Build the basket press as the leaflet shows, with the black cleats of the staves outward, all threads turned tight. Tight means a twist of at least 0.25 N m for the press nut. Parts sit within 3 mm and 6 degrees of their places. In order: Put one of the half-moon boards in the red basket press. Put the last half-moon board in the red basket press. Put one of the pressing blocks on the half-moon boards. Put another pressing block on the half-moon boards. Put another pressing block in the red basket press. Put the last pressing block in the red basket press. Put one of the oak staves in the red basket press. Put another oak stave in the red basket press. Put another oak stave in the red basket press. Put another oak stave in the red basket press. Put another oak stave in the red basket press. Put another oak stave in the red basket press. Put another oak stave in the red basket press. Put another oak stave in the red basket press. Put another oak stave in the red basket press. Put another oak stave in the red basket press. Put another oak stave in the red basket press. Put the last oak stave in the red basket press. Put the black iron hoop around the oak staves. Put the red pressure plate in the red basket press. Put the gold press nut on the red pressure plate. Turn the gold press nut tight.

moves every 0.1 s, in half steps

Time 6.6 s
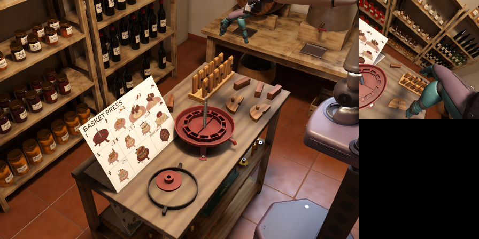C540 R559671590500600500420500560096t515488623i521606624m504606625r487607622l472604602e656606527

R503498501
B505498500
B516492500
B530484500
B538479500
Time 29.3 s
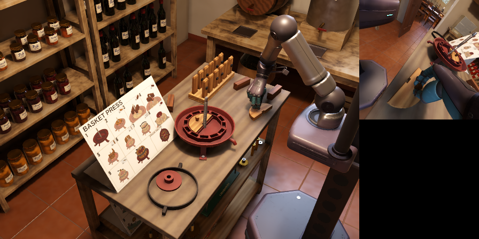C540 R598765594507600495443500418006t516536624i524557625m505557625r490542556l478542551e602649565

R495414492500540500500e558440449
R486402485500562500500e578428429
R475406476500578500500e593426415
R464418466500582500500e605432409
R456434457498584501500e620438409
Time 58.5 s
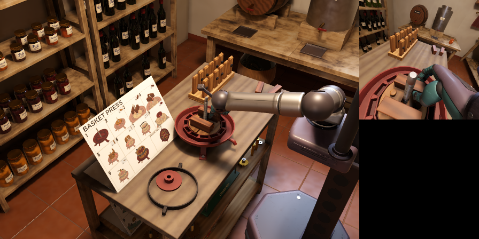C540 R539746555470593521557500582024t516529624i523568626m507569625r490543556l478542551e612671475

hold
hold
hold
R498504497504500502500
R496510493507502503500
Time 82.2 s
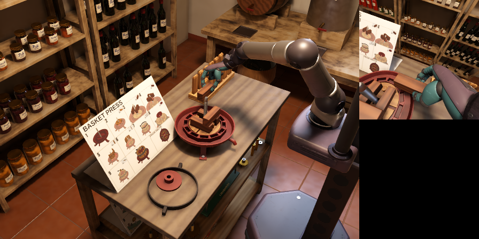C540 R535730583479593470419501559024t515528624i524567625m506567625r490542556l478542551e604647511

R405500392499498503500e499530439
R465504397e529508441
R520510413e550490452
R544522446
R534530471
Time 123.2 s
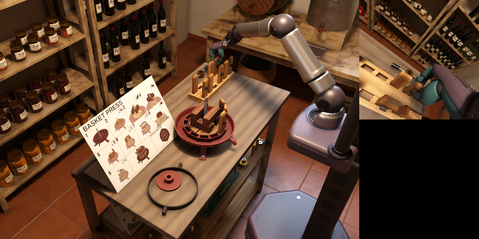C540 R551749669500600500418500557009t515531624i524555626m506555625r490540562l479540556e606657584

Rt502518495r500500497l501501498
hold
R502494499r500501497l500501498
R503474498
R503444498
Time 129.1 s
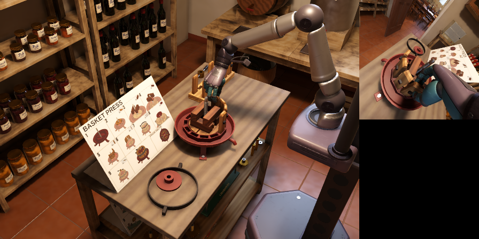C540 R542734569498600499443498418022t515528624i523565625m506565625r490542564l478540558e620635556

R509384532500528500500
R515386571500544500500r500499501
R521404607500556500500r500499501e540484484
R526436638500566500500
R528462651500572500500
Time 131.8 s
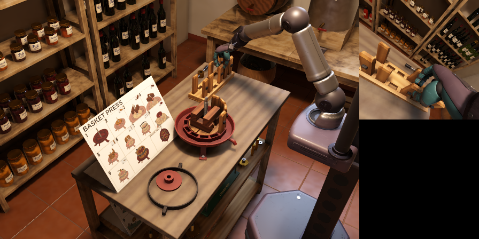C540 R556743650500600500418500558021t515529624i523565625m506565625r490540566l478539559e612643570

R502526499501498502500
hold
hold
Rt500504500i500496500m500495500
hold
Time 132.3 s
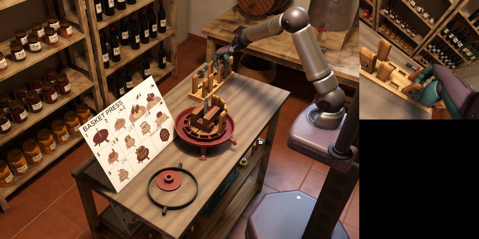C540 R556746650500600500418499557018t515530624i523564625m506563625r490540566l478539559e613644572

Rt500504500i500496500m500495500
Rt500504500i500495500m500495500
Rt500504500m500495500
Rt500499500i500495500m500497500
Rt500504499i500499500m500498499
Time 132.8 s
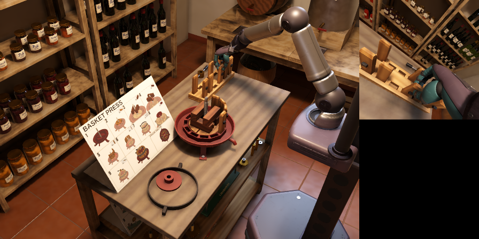C540 R556746650500600500418499557011t515532625i524559626m506558626r490540566l478539559e613644572

Rt501511496i499497498m500496497r500500498l501500498
Rt502519494i499495497m500494496r500500497
Rt502518494i499493497m500493496l501500497
Rm500492497r500500497
Ri498492498r500500497l500500498
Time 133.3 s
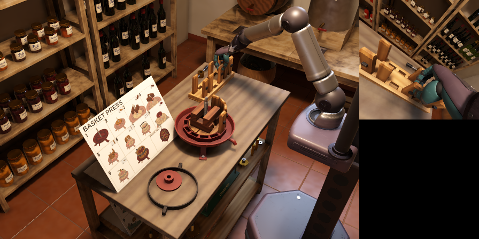C540 R556746650500600500418500557009t515535624i524559625m507559625r490540562l479539556e613644572

Rl500500498
Ri498492497r500500497l500500498
hold
Rm499492496r500501497l500501498
R502494499
R502476499e492498484
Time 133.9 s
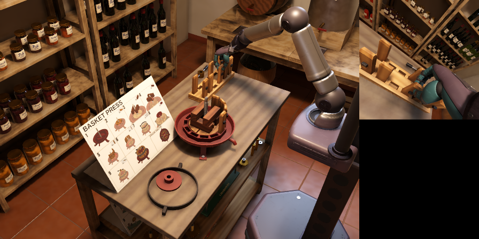C540 R556746650500600500418499557009t515534624i523559625m507558625r490541558l479540553e613644572

R500450500r500501499l500501498e497492473
R501412497499492498500
R498382494499480498500
R496360483500460500500r499501499
R494358468500444500500
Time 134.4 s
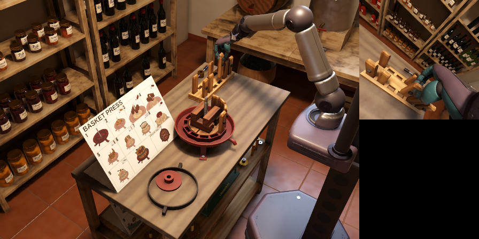C540 R556731649500600500414500552009t515534624i523559625m506558625r490542557l478541551e616640566

R486368445500430500500
R478384421500422500500
R470412401500418500500
R467438388498416501500e511492491
R464464381498416501500e498498494
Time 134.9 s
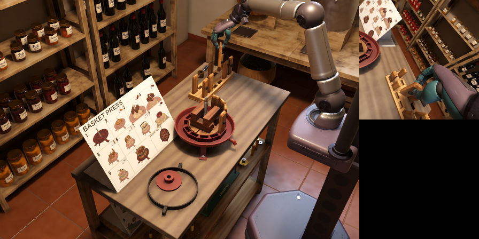C540 R551705633500600501400500496009t515534624i523559625m506558625r490542556l478541551e623636564

R462482377498416501500
R463492376498416501500
R463498376497418499500
R463502376497418499500
R462506374497418499500
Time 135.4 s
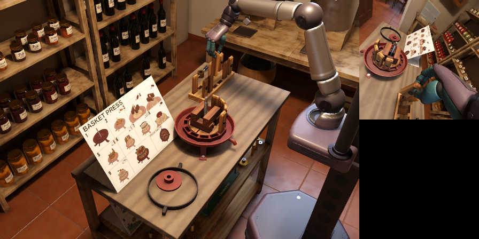C540 R543703610500600501417500444009t515534624i523559625m506558625r490542556l478541551e621637563

R461514373498416501500
R462522370498418501500
R461544373497420499500e445526492
R465562382497426499500e440530491
R475580409497438499500
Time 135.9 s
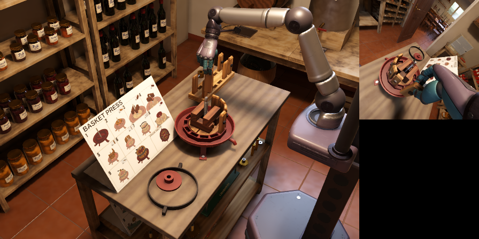C540 R534710581500600499469499405009t515534624i523559625m506558625r490542556l478541551e612641562

R484586439498452501500
R495576470498470501500
R500558488500484500500
R502532496500494500500
hold
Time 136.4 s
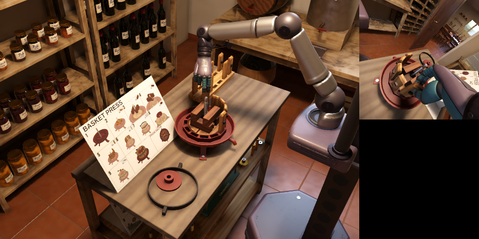C540 R531725573501600499491499400009t515534624i523559625m506558625r490542556l478541551e604646563

R503502501t500516495i499493498r500501499
hold
hold
R503498501
hold
R506504501498496501500
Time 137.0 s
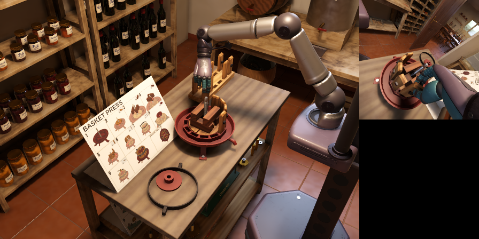C540 R531725573500600499491499400009t515535624i523559625m506558625r490543556l478541551e604646563

R508510502497492499500
R508516502
R506520501
R504522500
R504526500
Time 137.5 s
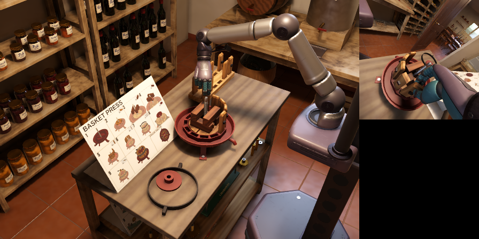C540 R532729573501600498495498400009t515535624i523559625m506558625r490543556l478541551e603648564

R503526501
R503526501
R503520501
R503514501
hold
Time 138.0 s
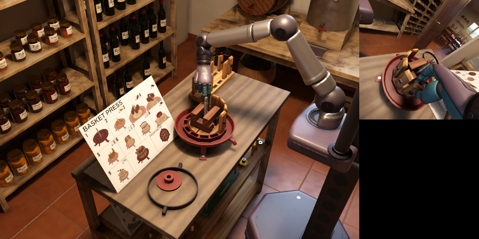C540 R532734573501600498495498400009t515535624i523559625m506558625r490543556l478541551e602649565

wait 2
Rt501512496i500494498m499494497
Rt500504499i500498499m500498499
Rt500499500i500501500m500501500
Rt500497500i499503500m500503500
Rt500495500i500505500m500505500
Ri500504500
Rm500503500r500499502l500499501
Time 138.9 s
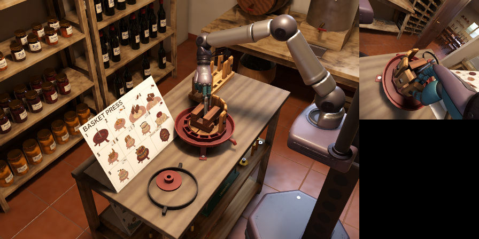C540 R532734573501600498495498400018t515530624i523564625m506563625r490543556l478541551e602649565

Rm500502500r500497503l501498505
R504494500r500498506l500499504
R504476500r500499504l500499503
R505452504501502502500t500496500i500505500m500504500l500500502
R508432523501520502500r500500502
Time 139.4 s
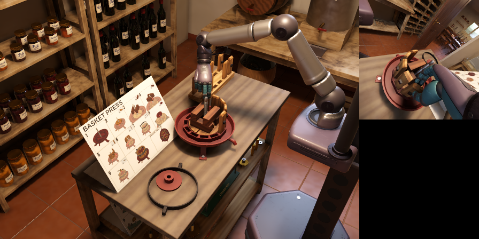C540 R532731573501600498495498400022t515528624i524565625m506566625r490541561l478539555e603648565

R511424547501544502500i500504500r500500502l501500502e539470494
R515438571500564500500r500500502e544468495
R516458585498576501500r500500502l501500502e544472498
R517478589500582500500r500500502
R518488588500584500500r500500502l500500502
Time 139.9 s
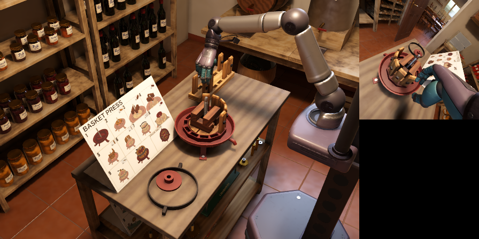C540 R534720586499600498453498412029t515525624i524569625m506569625r490540564l479539558e611642564

R518492584500584500500r500500502
R518496581501582502500
R516500577501582502500
R516502577502582499500
R515504576502582499500
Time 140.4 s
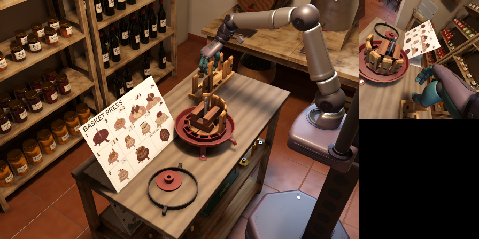C540 R537720604499600498411498455029t515525624i524569625m506569625r490540566l478539559e619637562

R514508577502582499500
R515516578502582499500e499494477
R516524577500584500500e490498478
R514536574502582499500e479504478
R513548568502580499500e470510483
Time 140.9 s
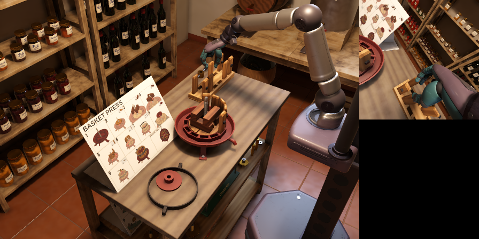C540 R540723619499600499400499508029t515525624i524569625m506569625r490540566l478539559e619636557

R511560555502572499500e461516484
R507564541502562499500e457520485
R506560525502548499500e460520485
R503548512502534499500e465518487
R502530503501520502500e477510491
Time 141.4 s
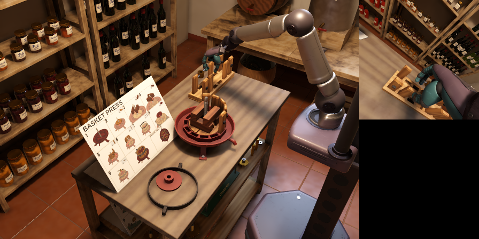C540 R541736629500600500416500555029t515525624i524569625m506569625r490540566l478539559e611640555

R503514501
hold
hold
hold
R502514499t500501500
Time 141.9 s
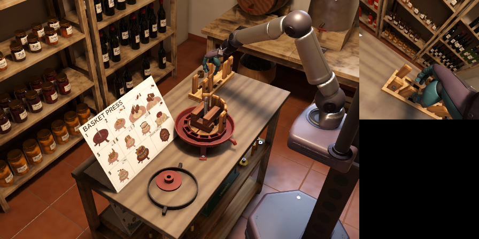C540 R541738629499600500419499558029t515525624i524569625m506569625r490540566l478539559e610640554

R502528499501498497500t501506499i500497499m500497499r500500499
R503546498t500501500i500499500m500499500r500499500
R503550498t500505499i500497499m500497499r500500499l501500499
R504546500t500500501i500498501m500498501r500500501l501500500
R503536501t500504500i500499500m500498500r500501500
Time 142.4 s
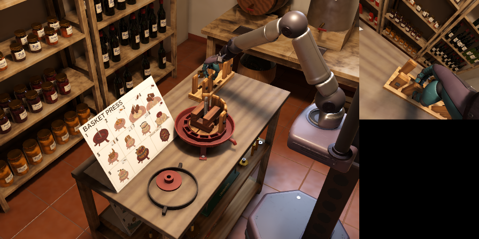C540 R542747629500600500418500557022t515529624i524566625m506566625r490540566l479539559e608642558

R503522501t500499501i500499501r500500501
Ri500499500
hold
Rt500505500i500494500m500496500
hold
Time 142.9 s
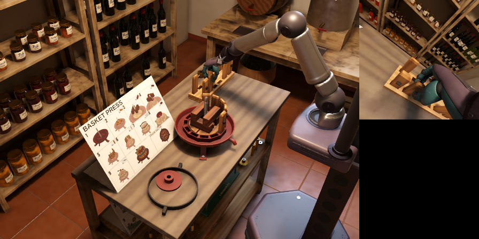C540 R542749629500600500418500557020t515529625i524564626m506565625r490540566l479539559e607643559

Rt500506500i500494500m500496501
Rt500505500i500494500m500495501
Rt500501500i500496500m500495500
Rt500503499i500498499m500498499
Rt501510497i499496498m500497498r500500499
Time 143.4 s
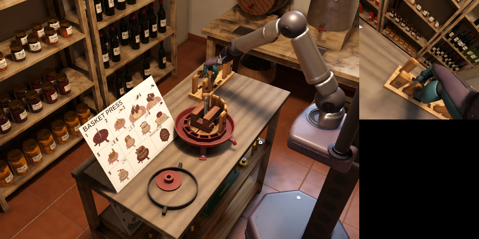C540 R542749629500600500418500557011t515532625i524558626m506559626r490540566l479539559e607643559

Rt502517494i499494497m500495497r500500497l500500497
Rt502520493i498491497m499492496
Rr500500497
Ri498490497r500500497l501500498
Rr500500497l501501498
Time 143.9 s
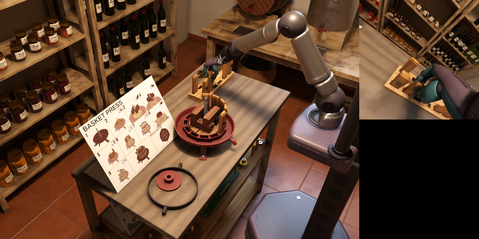C540 R542749629500600500418500557009t515535624i524559626m506559625r490540563l479539556e607643559

Rr500500497l501501498
Rr500500497l500500498
R503494501
R503472501r500501497l500500498
R503444501
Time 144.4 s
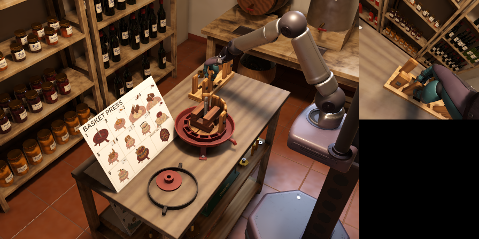C540 R542747629500600500418500557009t515535624i524559626m506559625r490540558l479540553e607643559

R502404499500502500500
R500374496500504500500r499501499l500501499
R495350492500510500500e520476428
R492342484499514498500
R482344469499518498500r500501499l500501499
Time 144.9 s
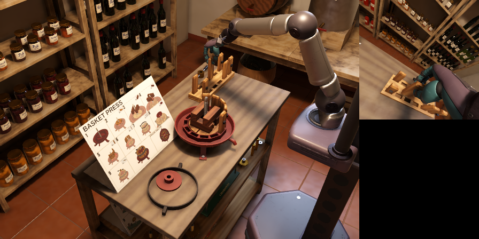C540 R540720627500600500421500562009t515535624i524558626m506559625r490541557l478541552e612638547

R471354452499522498500
R451386424499524498500
R434422397499524498500e486512419
R421460377499524498500e472522411
R418482365500524500500e467532407
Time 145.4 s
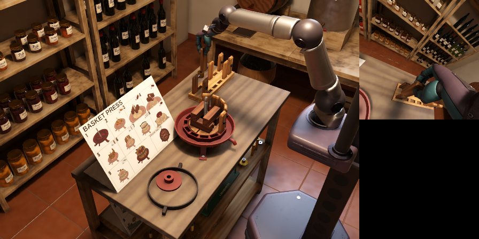C540 R528700608501600499433501574009t515535624i524558626m506559625r490542556l478542551e612638531

R427494357500526500500
R441500352500526500500
R469502349500524500500
R497514355498524501500
R516556388498522501500
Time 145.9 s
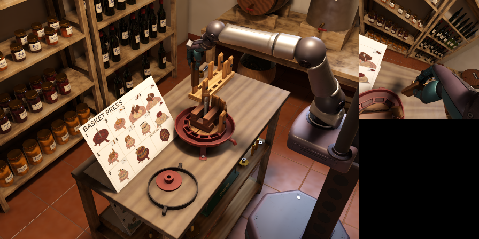C540 R519701577501600499448501585009t515535624i524558626m506559625r490542556l478542551e610644511

R521602429497520499500
R516626469499516498500e474544448
R509622487499512498500
R505594497500508500500
R504568500
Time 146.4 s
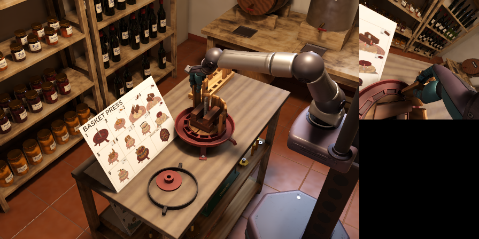C540 R521725570501600499456502590009t515535624i524558626m506559625r490542556l478542551e607651500

R506538501
hold
R503502501
hold
hold
R503504501499506503500
